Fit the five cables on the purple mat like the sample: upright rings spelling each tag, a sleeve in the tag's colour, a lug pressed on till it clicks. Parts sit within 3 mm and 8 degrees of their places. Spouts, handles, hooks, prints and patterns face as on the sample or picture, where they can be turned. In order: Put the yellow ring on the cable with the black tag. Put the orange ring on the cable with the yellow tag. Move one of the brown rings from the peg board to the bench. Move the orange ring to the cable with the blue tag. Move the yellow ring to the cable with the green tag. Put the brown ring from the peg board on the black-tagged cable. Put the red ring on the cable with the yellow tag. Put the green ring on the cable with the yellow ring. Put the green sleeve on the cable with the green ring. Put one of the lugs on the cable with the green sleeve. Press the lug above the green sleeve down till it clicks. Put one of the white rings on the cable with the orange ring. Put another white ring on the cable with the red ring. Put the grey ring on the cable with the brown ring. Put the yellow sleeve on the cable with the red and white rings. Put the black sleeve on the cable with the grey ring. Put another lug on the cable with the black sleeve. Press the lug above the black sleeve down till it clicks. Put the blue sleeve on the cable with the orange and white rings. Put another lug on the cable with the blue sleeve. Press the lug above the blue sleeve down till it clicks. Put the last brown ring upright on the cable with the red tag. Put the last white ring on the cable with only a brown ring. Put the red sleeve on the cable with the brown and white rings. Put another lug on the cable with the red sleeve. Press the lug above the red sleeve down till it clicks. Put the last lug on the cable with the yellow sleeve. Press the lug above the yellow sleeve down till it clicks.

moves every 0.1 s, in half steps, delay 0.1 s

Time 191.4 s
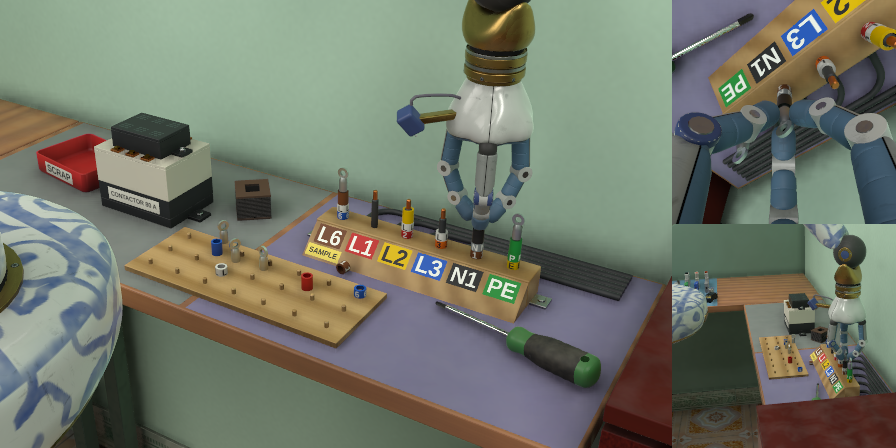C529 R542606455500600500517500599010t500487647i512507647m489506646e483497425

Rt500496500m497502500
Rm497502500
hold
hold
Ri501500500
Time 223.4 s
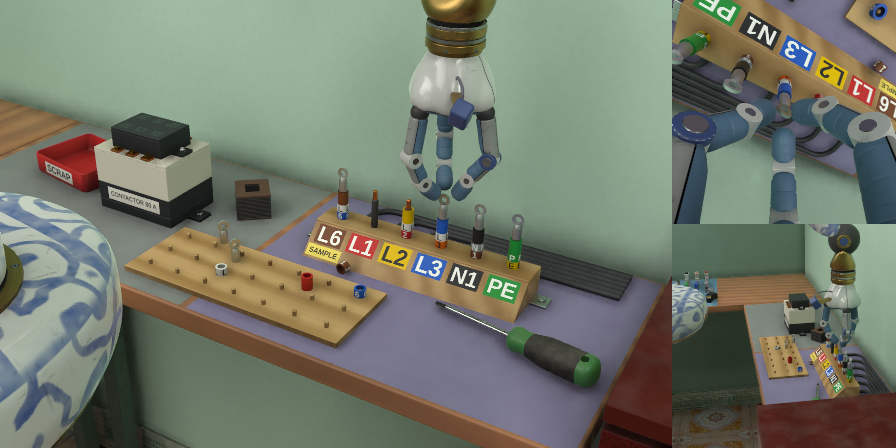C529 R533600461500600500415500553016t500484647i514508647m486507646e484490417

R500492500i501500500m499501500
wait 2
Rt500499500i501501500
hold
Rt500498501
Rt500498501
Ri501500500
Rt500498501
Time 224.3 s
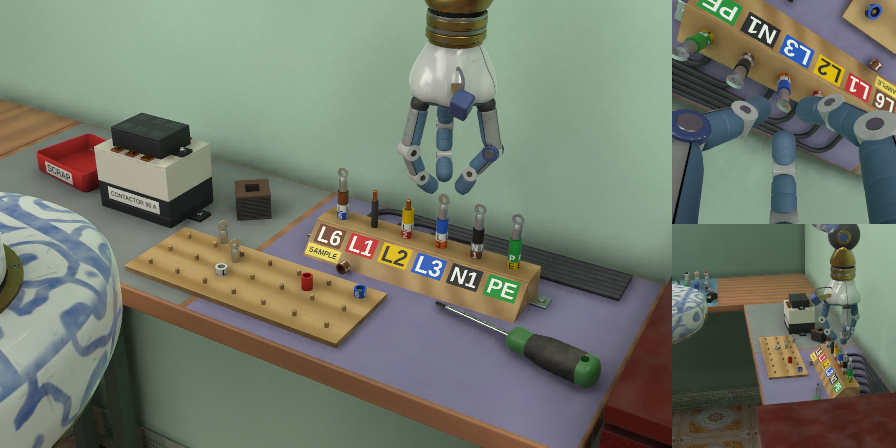C529 R533599460500600500415500553022t500480648i517509647m485509646e483489417

hold
Rt500498501i501501500
Rt500498501
hold
Rt500498501
Rt500498501i501500500
R497500499
R487504499500508500500t500498501
R477508498500518500500t500498501
R475512497500530500500
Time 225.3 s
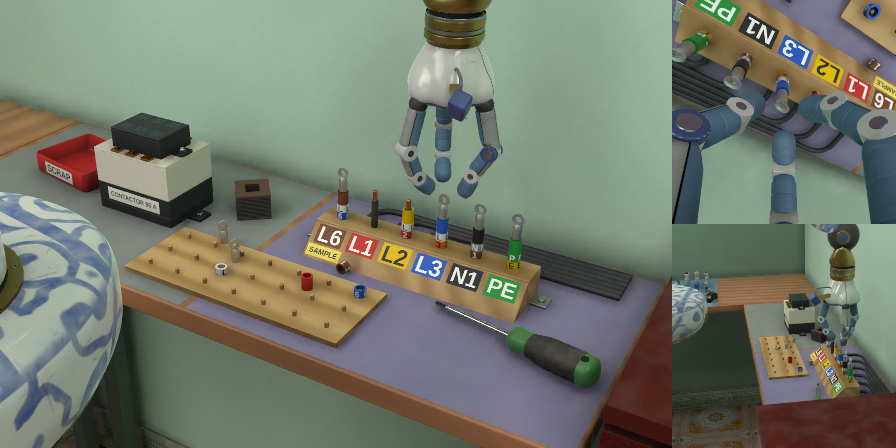C529 R532599460500600500416500555026t500476650i518510647m485509646e483489417

R475512497500536500500t500498501
R475510497500540500500t500498501
R473510496500540500500
R475510497500540500500t500498501
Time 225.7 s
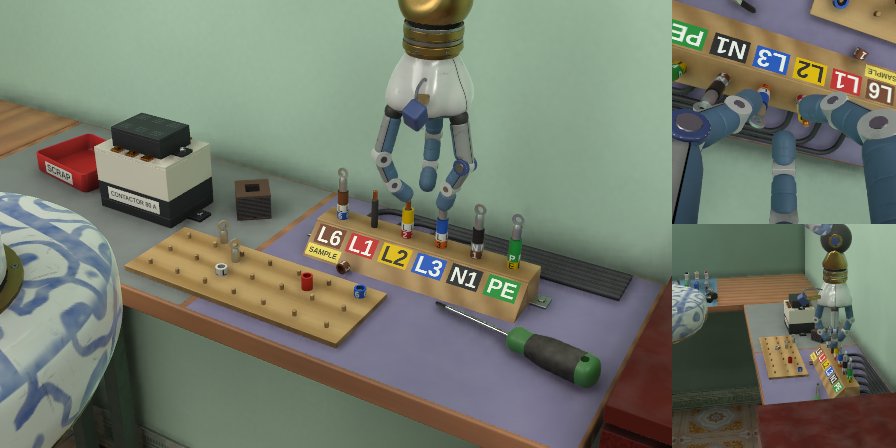C529 R527601460500600500432500573027t500473651i518510647m485509646e480487419

R475510497498540501500t500498501
R475512497498542501500
R475512497500540500500t500498500
R476512496500540500500t500498500
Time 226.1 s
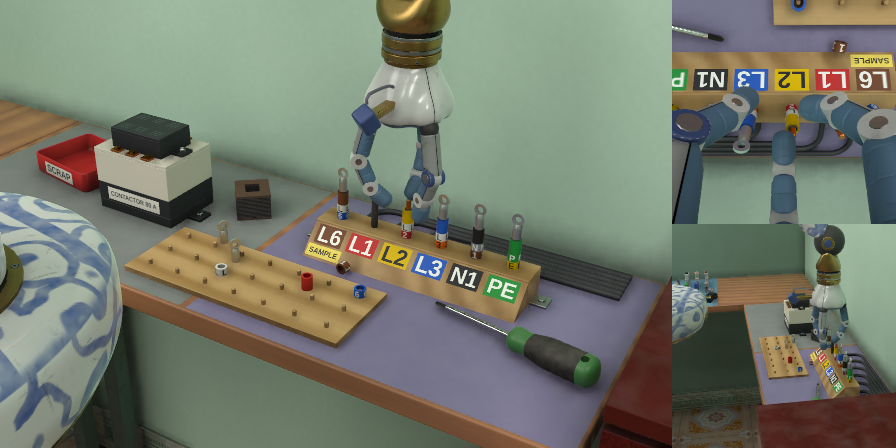C529 R522604459500600500456500590029t500471652i518510647m485509646e476486421

R477510498500540500500t500498500
R477512498500540500500t500498500
R475512497500540500500t500498500
R476512496500540500500t500498500
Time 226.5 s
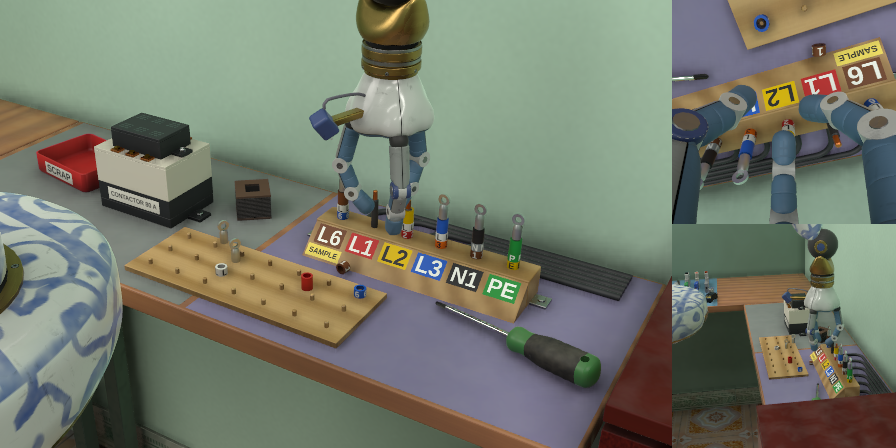C529 R517606459500600500484500599030t500469652i518510647m485509646e473485424

R477512498500540500500t500498500
R477514498500540500500t500498500
R476514496500540500500t500498500
R477514498500540500500t500498500e480504520
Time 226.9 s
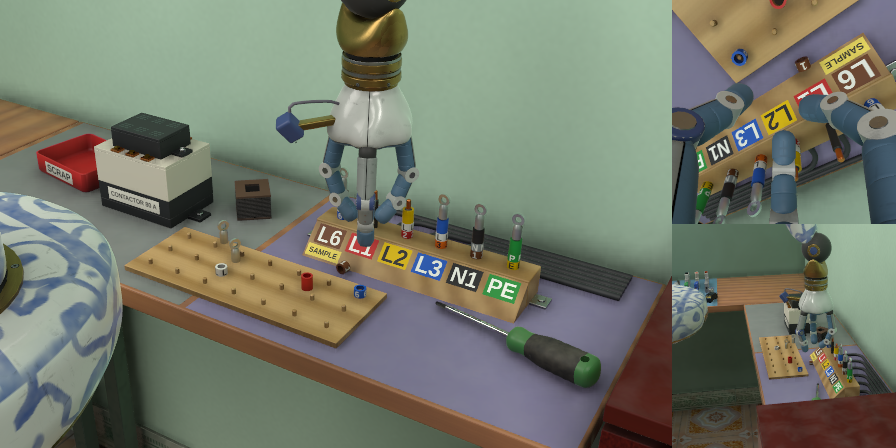C529 R512609458500600500513500599032t500466652i518510647m485509646e469485426

R477516498500540500500t500498500
R480518498500540500500t500498500
R481518496500540500500t500498500
R482522497500534500500t500498500
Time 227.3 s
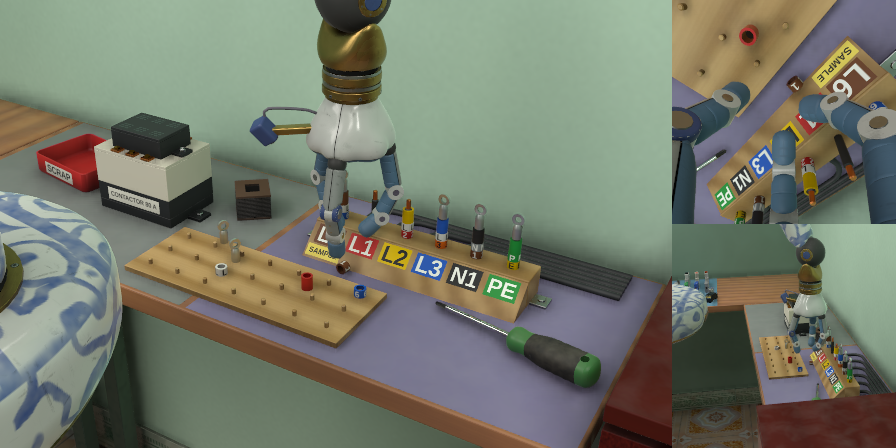C529 R507613458500600500541500591034t500464652i518510647m485509646e466486430

R485524498500524500500t500498500
R492516498500512500500t500498500
Rt500498500
Rt500498500
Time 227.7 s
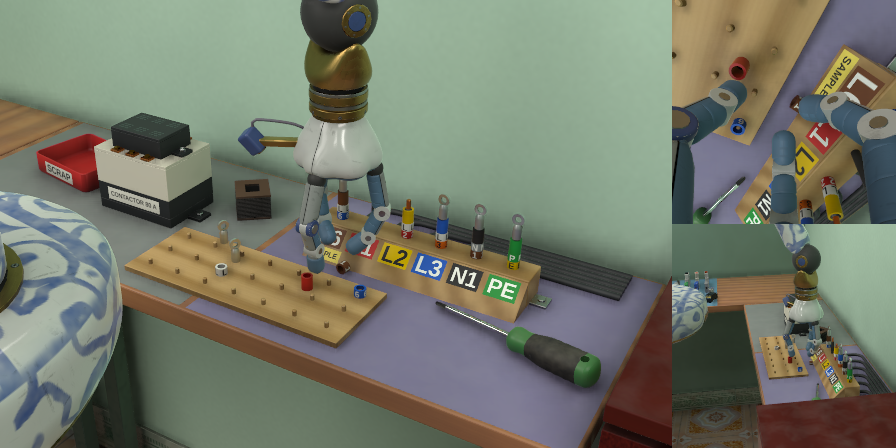C529 R504617457500600500557500582035t500461652i518510647m485509646e465488432

R500500500500500500500t500498500
Rt500491500m497502500
R500500500498500501500t500491500
R501500502497500502500t500491500
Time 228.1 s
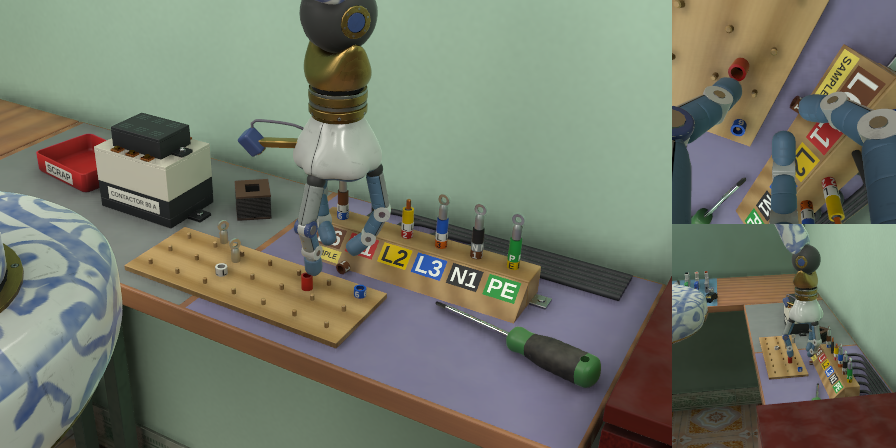C529 R504617457500600500558500582040t500455653i518510647m484509646e465488432

R501500502495500503500t500491500
R501500502493500504500t500491499
R502498503493500504500t500491499
R502498503495500503500t500491499
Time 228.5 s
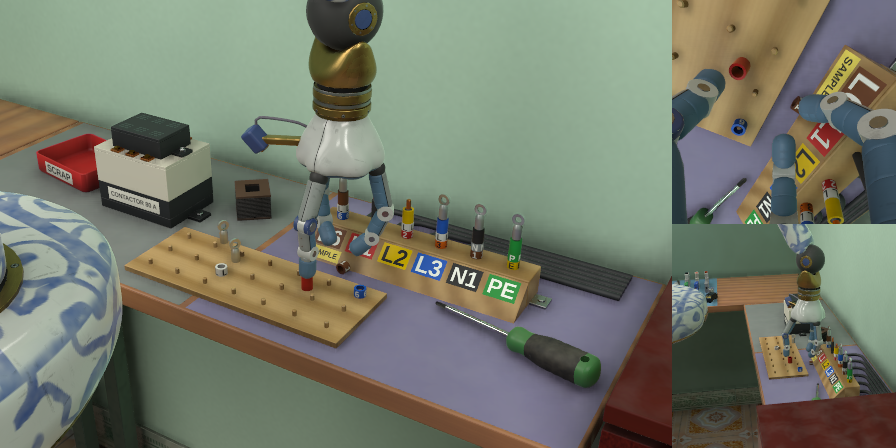C529 R504617457497600496558505582049t500444652i518510647m482510647e464490434

R501500502495500503500t500491499
R501500502493500504500t500491498
R501500502493500504500t500491498
R501500502495500503500t500491498
